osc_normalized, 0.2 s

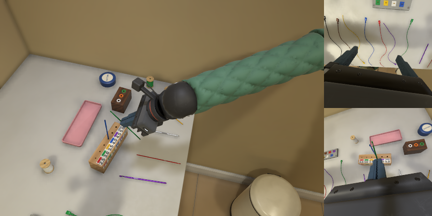R 744 -433 152, 68 12 -72, 16 -99 0, 2. L 680 -40 183, 0 0 -100, 0 -100 0, 110. Camera 539 -90 753, 17 -58 -80, -93 -37 7

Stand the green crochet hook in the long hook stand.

[0.041, 0.142, 0.042, 0.028, -0.226, 0.009, 0.99, 0.000, 0.003, 0.000, 0.000, 0.000, 0.000, -1.00]
